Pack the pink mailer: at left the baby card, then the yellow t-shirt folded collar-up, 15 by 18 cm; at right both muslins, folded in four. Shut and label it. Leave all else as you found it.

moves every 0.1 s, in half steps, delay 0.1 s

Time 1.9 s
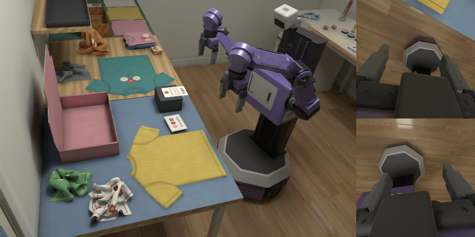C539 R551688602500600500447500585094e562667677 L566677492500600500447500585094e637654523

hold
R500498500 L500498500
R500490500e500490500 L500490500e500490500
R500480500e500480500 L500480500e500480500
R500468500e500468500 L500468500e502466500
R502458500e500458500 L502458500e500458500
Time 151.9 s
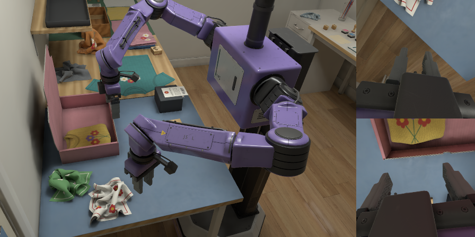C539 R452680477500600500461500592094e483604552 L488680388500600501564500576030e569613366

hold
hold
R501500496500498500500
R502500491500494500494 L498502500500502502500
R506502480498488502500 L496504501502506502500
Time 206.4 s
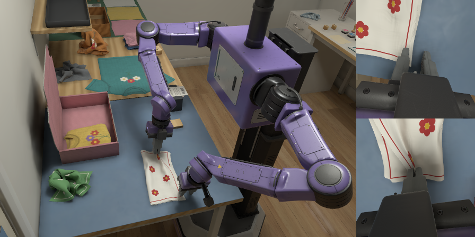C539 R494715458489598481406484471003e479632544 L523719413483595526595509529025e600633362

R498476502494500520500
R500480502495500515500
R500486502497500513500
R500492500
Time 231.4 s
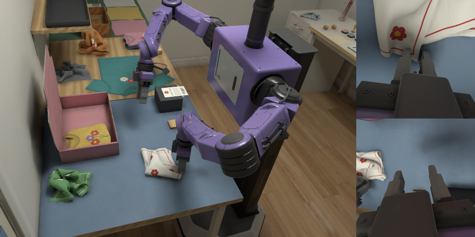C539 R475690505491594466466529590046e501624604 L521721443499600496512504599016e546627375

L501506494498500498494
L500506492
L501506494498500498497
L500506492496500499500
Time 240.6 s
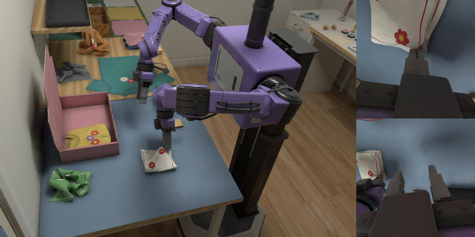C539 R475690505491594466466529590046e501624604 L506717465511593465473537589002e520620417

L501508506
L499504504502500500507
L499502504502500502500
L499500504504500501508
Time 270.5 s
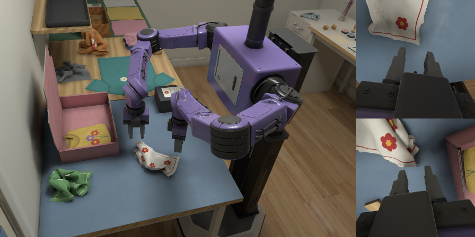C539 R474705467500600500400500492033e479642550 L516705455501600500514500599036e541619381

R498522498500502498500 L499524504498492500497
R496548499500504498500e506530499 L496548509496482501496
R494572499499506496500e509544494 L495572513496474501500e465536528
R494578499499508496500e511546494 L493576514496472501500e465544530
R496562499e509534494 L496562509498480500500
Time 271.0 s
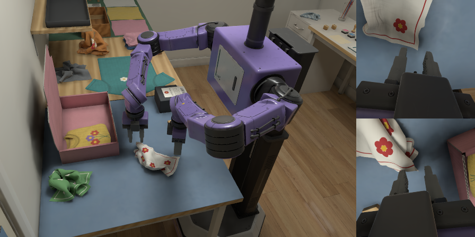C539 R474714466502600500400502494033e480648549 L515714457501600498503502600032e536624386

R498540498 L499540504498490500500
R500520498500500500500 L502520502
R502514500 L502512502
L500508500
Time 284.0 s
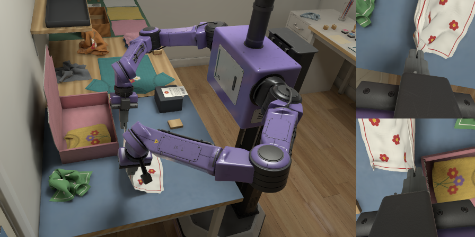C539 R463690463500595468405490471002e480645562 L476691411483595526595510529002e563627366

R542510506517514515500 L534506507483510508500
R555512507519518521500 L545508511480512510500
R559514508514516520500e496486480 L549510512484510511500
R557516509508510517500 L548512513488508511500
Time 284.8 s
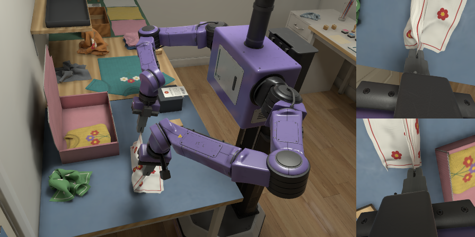C539 R480696465479596480405475481002e480643559 L490696414473595515595524519002e575628362

R543540510498500509500e506528501 L540540508498500511500
R541540510498500509500 L536540507498500509500
R537544509500500508500 L536544507498500509500
R534546507500500508500 L534548507498500509500
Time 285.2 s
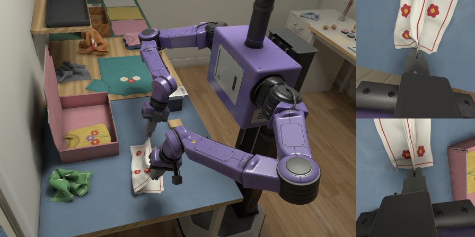C539 R487703466474594479407470481002e481648559 L497703416467594514594530519002e582631361

R530550508499500506500 L530548506e524524499
R526548507499500504500 L526548507499500504500
R520546506e508528500 L517546505
R513542505e510528500 L513544503
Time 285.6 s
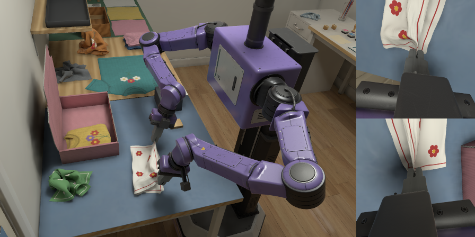C539 R493712468470593479408466482002e482652558 L502712417464592513592534518002e585635361

R509538504 L507536503
R507530503 L506528501
L502516500
R500506500 L502508500
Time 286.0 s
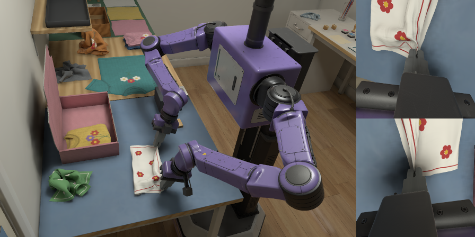C539 R494718468470593479408466481002e483655558 L503718417464592513592534518002e584636361

hold
hold
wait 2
R502500500500500498506 L500500500502500498510
R502500502501500496500 L502500500501500496506
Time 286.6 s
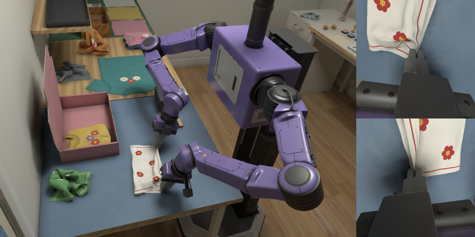C539 R494719468470593479408466481002e483655558 L504719417464592513592534518002e584636361

R502500502501500494506 L502500502502500491500
R502500502502500491500 L503500504502502489500
R504500501502500487506 L503498504502502487512
R504498501503500487500 L504498501502500487500
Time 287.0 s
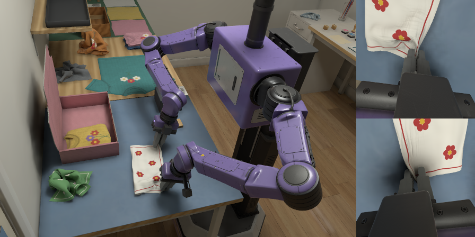C539 R495719468475595480406471481018e483655559 L504719418469594514594529518006e582636362

R504498501503500485505 L504498499503500487512
R504498501503500485500 L504500501503500487500
R504498501503500485504 L504500501503500485504
R502496502502500487500 L504496501502500487500
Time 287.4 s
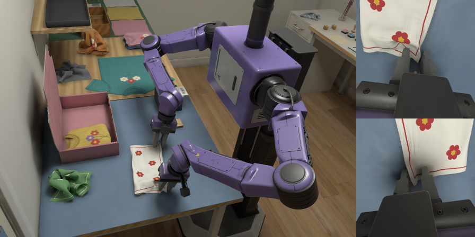C539 R496719468483597481404480481027e482654559 L505719418476596516596521519027e579635362

R502492502502500487503e501500504 L502490502502498487500
R499472504502500487500e499492504 L502472498502494487500
R495454507504500489500e494480509 L499454494500490488505
R492448510502502491500 L496450493498486490500
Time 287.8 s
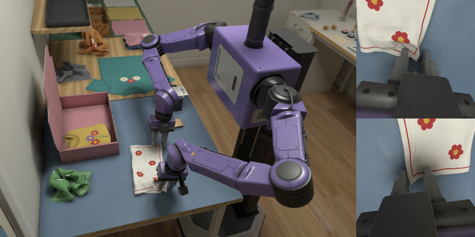C539 R496716469491598482403487481030e482652560 L505716418484597516597513521032e578633362

R491458514501504494505 L495460495496482493500
R489468518499508494500 L493472495499478494500
R486472523499512494500 L493478495499476494504
R485474528498518492500 L491482496499472494500
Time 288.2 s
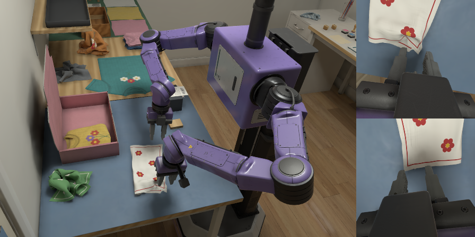C539 R494708471494598483402492484035e482648564 L504709416487598513594508532036e577631362

R482474530496522493505 L491482496499468494500
R481474535496526493500e509490545 L491484496499466494500
R479476537494530493503 L491484494499464494503e488496502
R480476541494534491500 L491484494499462494500
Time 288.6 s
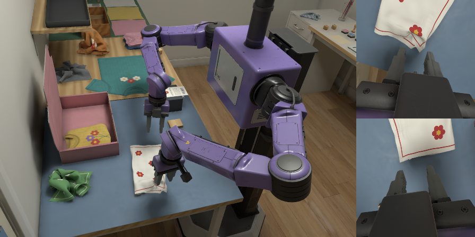C539 R491703477496598481400496498043e483646572 L503706416488599510587505550039e574629363

R478478543494536491503 L491486494499458494500
R479478545494538489500 L491486494501456494500
R477480548494540489500 L491486496500456492504
R475480548494542489500 L491486496501456494500
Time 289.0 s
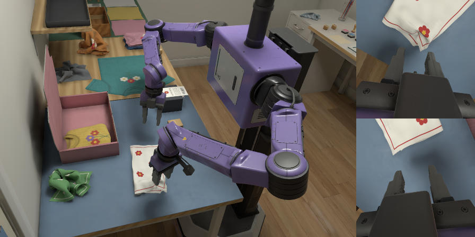C539 R487699485498597478402502520046e487642582 L501703414490599507571502571043e572627363

R476480550494542489505e530490559 L489486496501456494500
R476482550492544489500 L489488494501456494500
R477484550492544489500 L491490494501456494503
R476484550492544489500 L491492496501456494500
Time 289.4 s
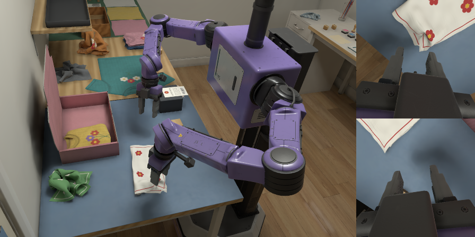C539 R483696494497596474412510545051e493640593 L499701414492600505549499587046e569625364

R476484550494544491504 L491492496501456494500e487490505
R477486548494544491500 L491492496501456494500e487492505
R479488545494542491500 L491492496501458494500e487494505
R478488543494540489500 L491492496499462494500e487492505
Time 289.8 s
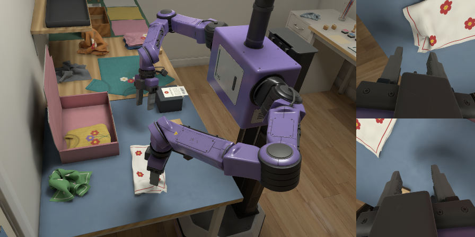C539 R478693503495595470428517567055e500638602 L497700413495600504523498597046e567623365

R478490543494538491503 L491492498499464494503
R479490539494536491500 L493494497501466496500
R483492536494532493500 L493494497501468496500
R484492532494530493500 L495496497501472496500
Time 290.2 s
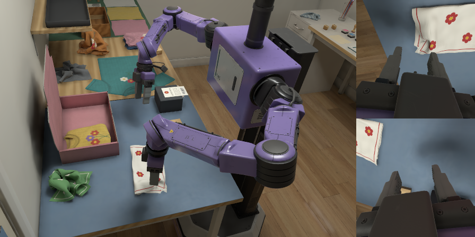C539 R475691510494594468447524581058e506635608 L496698412498600503501497600049e565622366

R488494529495526495500 L496496499499476496500
R489494525497522495500 L496498499500478498500
R490496520497518496503 L496498499500482498500
R493496514498514498500 L498498498502488500500
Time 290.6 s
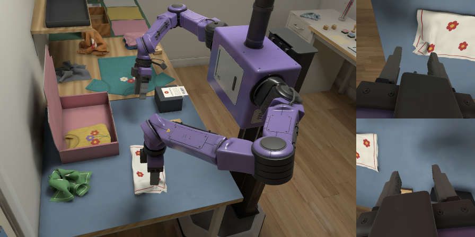C539 R472690515492594466461528588058e510634611 L495698412499600502485497599049e563620367

R496498509 L500498498502492500500
R499498504500504500500
L500500500
hold
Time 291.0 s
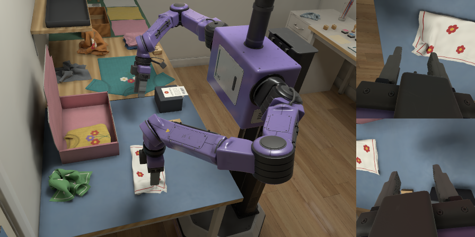C539 R472690517490594466466529589061e512634612 L495697412499600503480497598049e563620367

hold
hold
R500500500
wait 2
L495520503
L487542507498502500497e475522507
L478572511
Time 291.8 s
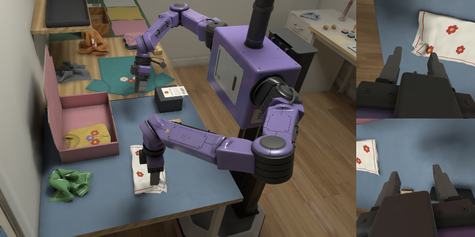C539 R472690517490594466466529590061e512634612 L494699412500600503480497598049e562621367

L472590512500504500500
L476588511
L483574508500502500500
L491552504e483526508
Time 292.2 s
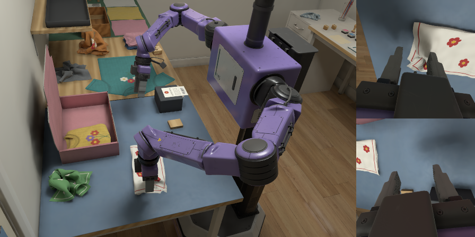C539 R471690517490594466466529590061e512634612 L490714414500600503482497598046e554627370

L496536501
L500524500
L500518500
L500514500
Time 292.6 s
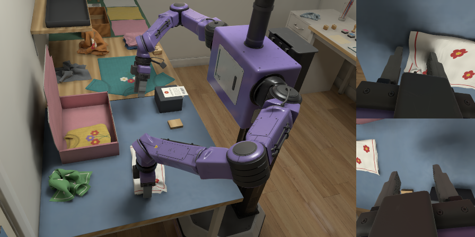C539 R472690517490594466466529590061e512634612 L489721414500600503482497598046e552630371

L500510500
hold
hold
hold
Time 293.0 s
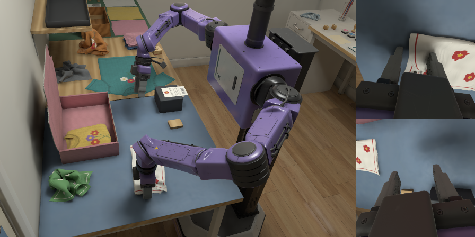C539 R472690517490594466466529590061e511634612 L489721414500600503482497598046e552630371

hold
L500506500498500500494
L500506502
L501506504500500498495
L501506504
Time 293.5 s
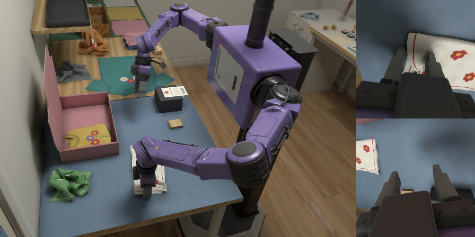C539 R472690517490594466466529590061e512634612 L489721415499600503482497598036e552630371

L501506504500500498493
L499506506500500500500
L499506506500500500496
L500508508
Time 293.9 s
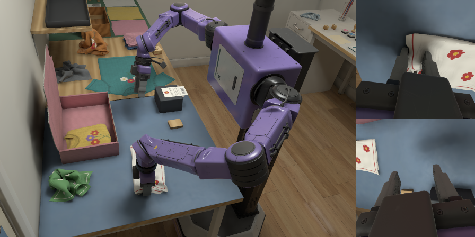C539 R472690517490594466466529590061e512634612 L489721416499600503482497598024e552630372

L499508506502500500495
L500508508
L501508506502500500495
L500508508
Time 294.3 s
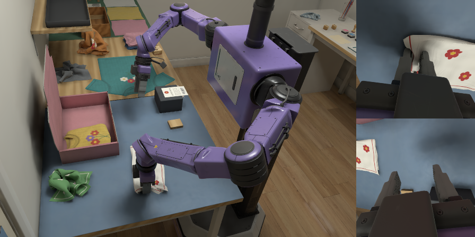C539 R472690517490594466466529590061e512634612 L488721417499600505482495598014e551630372

L502508508502500500496
L500508508
L502508508502500500497
L500506508
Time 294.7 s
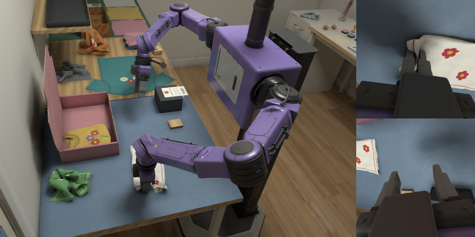C539 R472690517490594466466529590061e511634612 L488721418499600505482495598005e551630372

L500506508
hold
L501506504
hold
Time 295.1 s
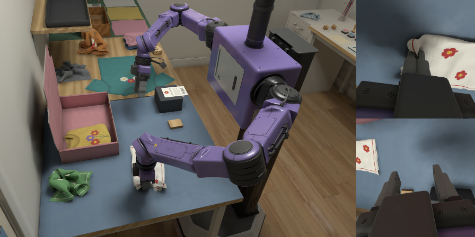C539 R472690517490594466466529590061e511634612 L488721419499600506482494598005e550630372

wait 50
L501500504
L501490504
L499478506496502499500e500490500
L498466509494500499500e496484503
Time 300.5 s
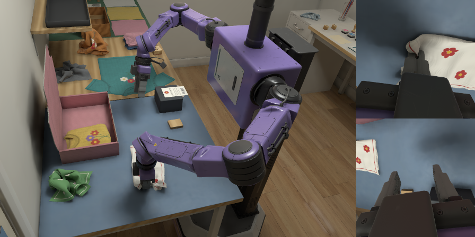C539 R472690517490594466466529590061e512634612 L488720420499600506482494598004e550630373

L497460513491500498500e487482509
L496458519491500498500
L495458526487502497500
L494458532485502497500
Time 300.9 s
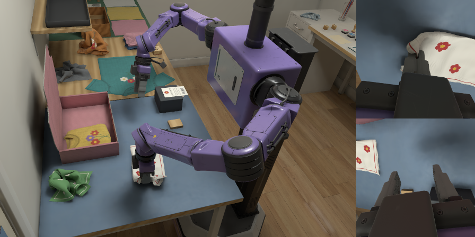C539 R472690517490594466466529590061e512633612 L487713422500600500482500598004e548626375

L493462536483502497500
L494468538485502497500
L492474542485502497500
L491480545485500497500e456482546
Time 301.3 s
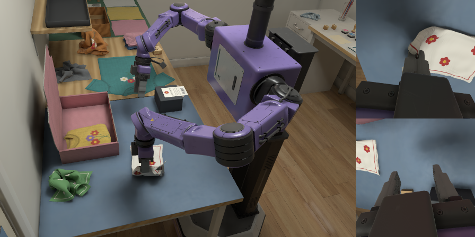C539 R472690517490594466466529590061e511633612 L486707429502600491484509598004e541620381

L491484547485500497500
L492486549485502497500
L492490549485502499500
L492496551485502499500
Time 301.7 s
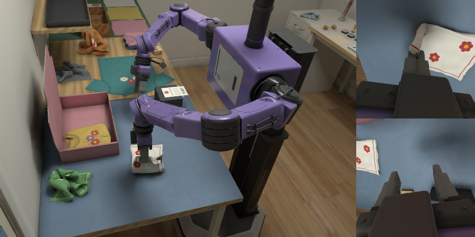C539 R472690517490594466466529590061e511634612 L485704437504598481485519597004e533616391

L492502549485500499500e459498561
L492506549485500497500e462502563
L492510549485502497500e464504564
L492512549487502498500e467504566
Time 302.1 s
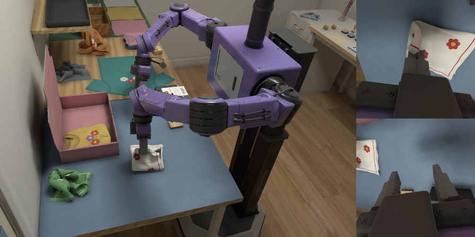C539 R472690517490594466466529590061e511634612 L483704446505596472485528595004e526616402

L492516549487502498500e470512563
L491518547487502498500
L491524545487502498500
L490530543487502498500
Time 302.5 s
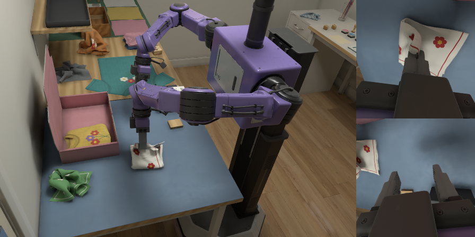C539 R472690517490594466466529590061e511634612 L482707455506593464487536592004e521618414

L494534538489500498500
L494534532492500500500
L496534521
L499532515496502501500
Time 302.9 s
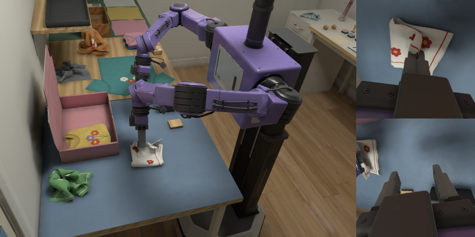C539 R472690517490594466466529590061e511634612 L480713461507591458488542590004e518623424

L500526508e497522513
L499520506e497522507
L499512504
hold
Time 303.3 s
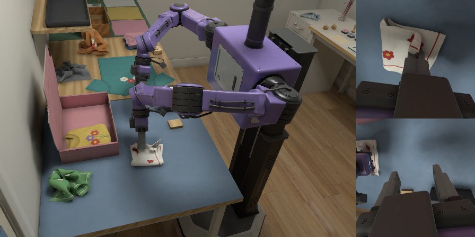C539 R472690517490594466466529590061e512634612 L480718463506590457488543589004e517626426

hold
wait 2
L500496500
L500492502502500500500
L499488506504500501500
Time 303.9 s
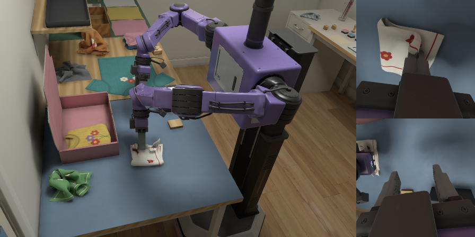C539 R472690517490594466466529590061e512634612 L480718463506590457488543589004e517626426

L500488508506500501505
L500492510508500500500
L498496511511500502514
L498500513515500501500
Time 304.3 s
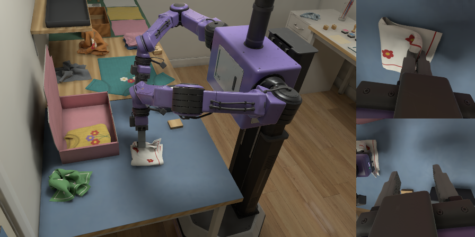C539 R472690517490594466466529590061e512634612 L480716465506592461488540591021e518625424

L497500513517500503516
L499500515517500503500
L498500513517500503507
L498500511513500502500
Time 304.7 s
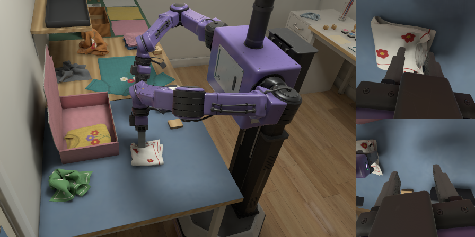C539 R472690517490594466466529590061e512634612 L479716467504595470487530594045e518625421

L499500506510500500500
hold
hold
L500500500
